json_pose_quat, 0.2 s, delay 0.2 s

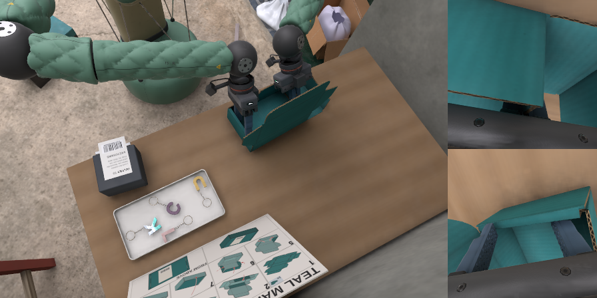R 880 -99 62, 44 -19 -88, -85 23 -48, 66. L 906 104 18, 56 -6 -83, 11 99 0, 3. Base. Camera 1122 -374 849, -25 21 -94, 59 81 2
{"right": {"position": [0.880, -0.099, 0.062], "rotation": [0.124, -0.583, 0.773, -0.216], "gripper": 0.066}, "left": {"position": [0.906, 0.104, 0.018], "rotation": [0.293, 0.051, 0.955, -0.015], "gripper": 0.003}, "base": [0.000, 0.000, 0.000]}

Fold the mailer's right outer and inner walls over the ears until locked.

{"right": {"position": [0.879, -0.104, 0.040], "rotation": [0.113, -0.585, 0.773, -0.220]}, "left": {"position": [0.907, 0.106, 0.008], "rotation": [0.285, 0.054, 0.957, -0.016], "gripper": 0.000}}
